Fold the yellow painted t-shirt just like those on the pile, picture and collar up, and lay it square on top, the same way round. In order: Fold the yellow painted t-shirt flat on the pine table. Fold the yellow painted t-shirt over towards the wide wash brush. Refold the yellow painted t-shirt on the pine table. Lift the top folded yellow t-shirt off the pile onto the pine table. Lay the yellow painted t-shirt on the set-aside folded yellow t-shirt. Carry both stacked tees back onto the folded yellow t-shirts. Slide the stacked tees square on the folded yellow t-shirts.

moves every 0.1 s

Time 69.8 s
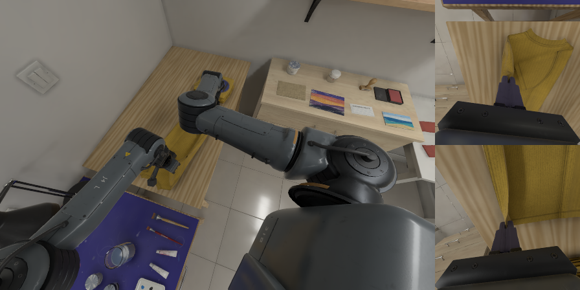C566 R494683373501600499414501551004e485578310 L446663297499600506414496550003e428568227 E444565

R494502504 L476505513
R494502503 L476507513502500500500
R494503503 L478509513e507503505
R495504503 L478511512501500501500
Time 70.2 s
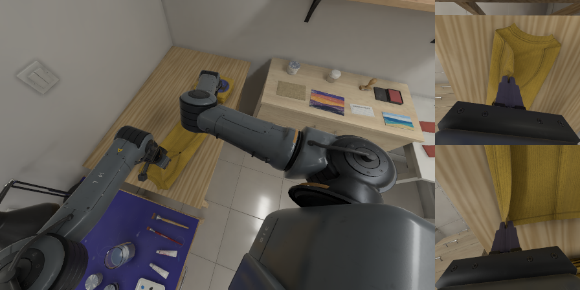C566 R491684375501600499414501551004e486579311 L435667303499600508414495550003e430570229 E444565

R495504503 L480512512501500501500
R495504503 L482514510
R496504503 L484515508502500500500
R497504502 L486517508
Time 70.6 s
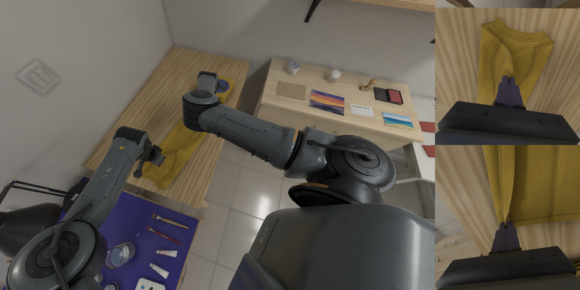C566 R489686376501600499414501551004e487580313 L427673308498599510414494550003e435575233 E444565

R497505502 L488517507501500501500
R498505502 L490517506
R498505501 L492517505501500501500
R498505500 L493517504
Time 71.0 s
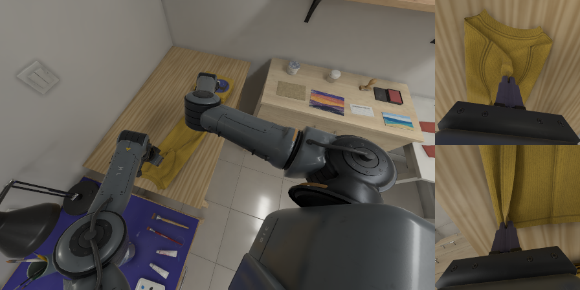C566 R488688377501600499414501551004e488582314 L423680311498599511414492550003e442582236 E444565

R499505500 L494516503501499500500
R499504501 L497516502501500500500
R499504501 L498515501501500500500
R500504500 L499513500
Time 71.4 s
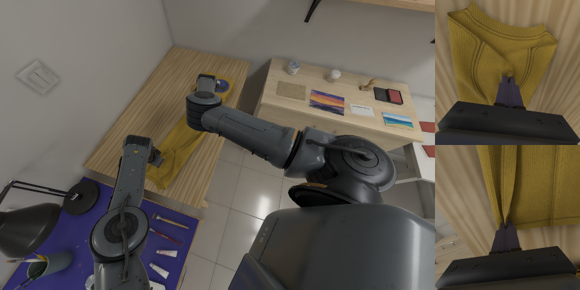C566 R487690377501600499414501551004e489583314 L421687312498599512414492550003e448589238 E444565

L500508500
R501502499 L500503500
hold
hold
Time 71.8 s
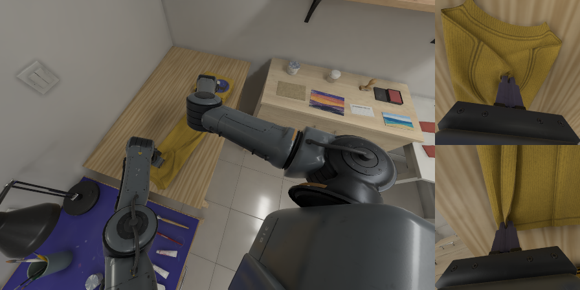C566 R487691377501600499414501551004e489583314 L421689312498599513413492549003e451591239 E444565

R500501500
hold
L500500499
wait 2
L500500499
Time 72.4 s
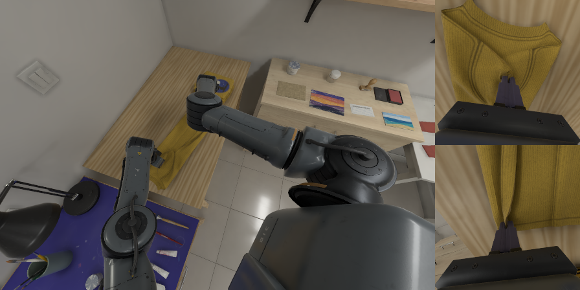C566 R487691377501600499414501551004e489583314 L421689312498599513413492549003e450591239 E444565

hold
hold
R497499502501500500514 L498502500503500500511
R493498504501499500534 L496500502506500499523
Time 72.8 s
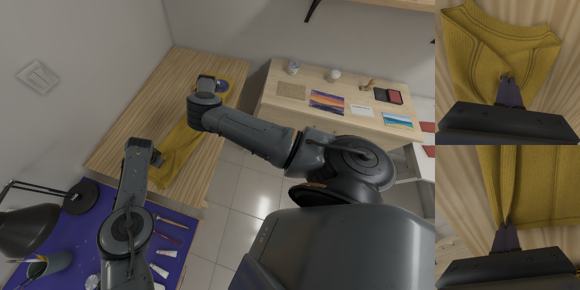C566 R487691378501600499414501551004e489583314 L421689312498599513413491549003e447591237 E444565

R490498504 L493498503
R490499505500500500540 L494498504501500500535
R491499507500500500540 L498499505
R491499506500500500538 L497498503500500500514
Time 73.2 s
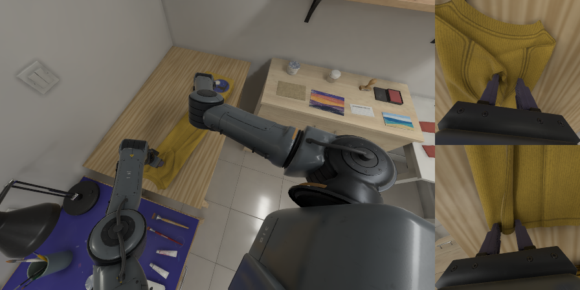C566 R483690380501600500413501550040e490584317 L418689314499598518413490549038e447591237 E444565

R491498504 L496497502
R494497503 L497497501
R496495502 L500496500
R498492501 L500493500
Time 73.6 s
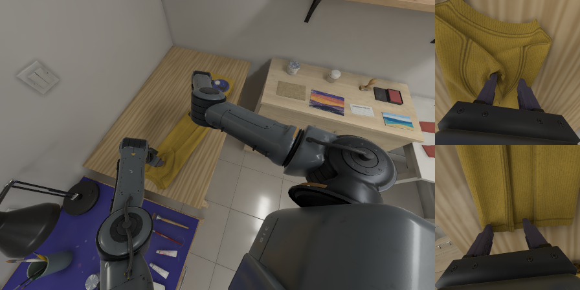C566 R480688382501600500413501550064e492583318 L417687314499598518413490549044e448591238 E444565

R498486500 L500487499
R499479500 L502480499
R500471500e493477494 L503473498
R502469499e493475493 L505472497
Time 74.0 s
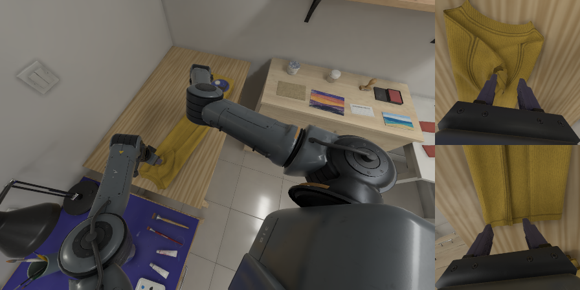C566 R480681382500600500413500550064e489577316 L418681314498598518413489549044e439583234 E444565

R502480499500500500500e495487494 L504482498
R501494499
hold
hold
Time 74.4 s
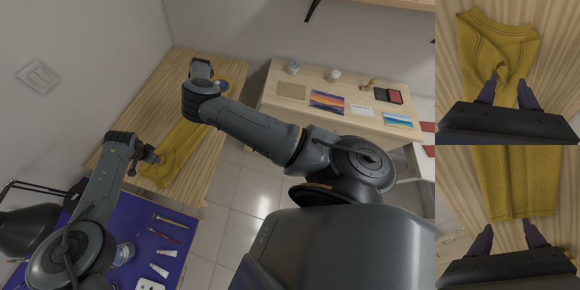C566 R480674381500600500413500550064e488573315 L419674313498598518413490549044e435580233 E444565

hold
L500500500
R500500500
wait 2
R498500500 L499500499
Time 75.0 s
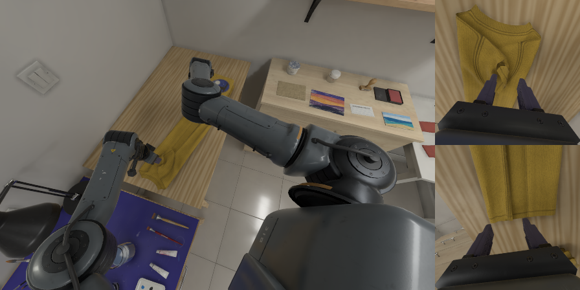C566 R480674381500600500413500550064e488573315 L419674313498598518413490549044e435580233 E444565

R495500499 L497500497 B500500497
R492500497500499500500 L495500495500499500500 B500500494
R489500496500498500500 L494500493500498500500 B500500491
R486500495500497500500 L491500490500497500500 B500500488
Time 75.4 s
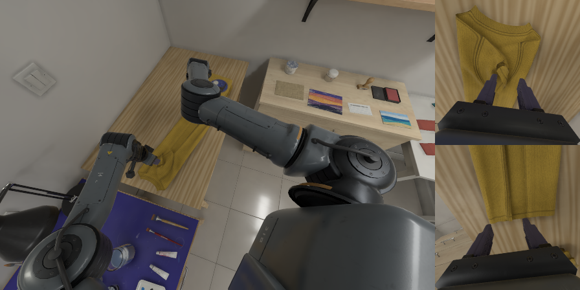C566 R477674381500600500413500549064e487573314 L417674311498598518413490548044e433579231 E444565

R482500494500497500500 L490500488500497500500 B500500485
R480500493500497500500 L489500486500496500500 B500500483
R478500492500496500500 L488500485500496500500e484496484 B500500481
R476500491500496500500 L487500483500496500500e484496483 B500500480
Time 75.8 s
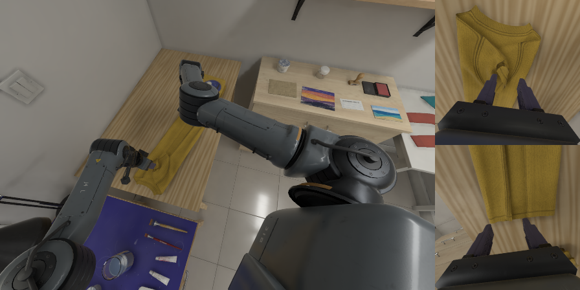C566 R469674378501600500411500545064e487574313 L413674306497598518410490543044e426578226 E444565

R475500490500496500500 L486500482500496500500e485497482 B500500479
R475500489500495500500 L486500481500496500500e485497482 B500500478
R476500488500495500500 L487500481500496500500e486496482 B500500478
R476500488500496500500 L488500481500495499500 B500500479
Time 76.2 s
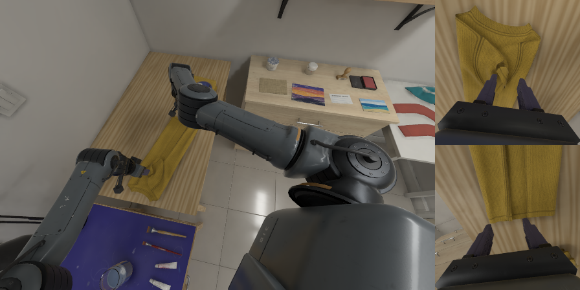C566 R458674374501600500408501538064e486574312 L407674298496598518408489537044e419577218 E444565

R476500489500496501500 L488500482500495500500 B500500479
R479500489500496501500 L489500483500496500500 B500500480
R481500490500497500500 L491500484500497500500 B500500482
R483501491500497500500 L491500485500497500500 B500500485
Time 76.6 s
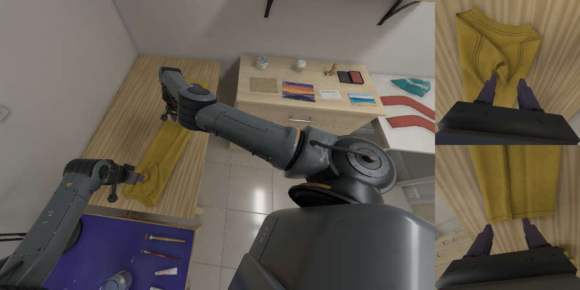C566 R448674369500600500405500533064e486576311 L402674290495598518406490531044e414577211 E444565

R486500492500497500500 L493500488 B500500487
R489500493500498500500 L495500491500498500500 B500500489
R492500496 L496500493 B500500492
R495500498500499500500 L498500496500499500500 B500500495
